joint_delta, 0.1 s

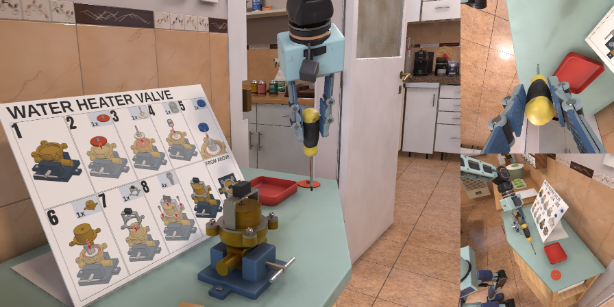R joints 13 8 36 112 -35 71 -84, 432 0 1031, 10 -47 -88, 88 46 -15, 33. Torso joints 284. Base. Camera 239 718 1157, 44 -87 -23, -90 -44 -3

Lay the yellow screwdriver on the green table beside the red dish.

R487515475556417467656496 B500500500
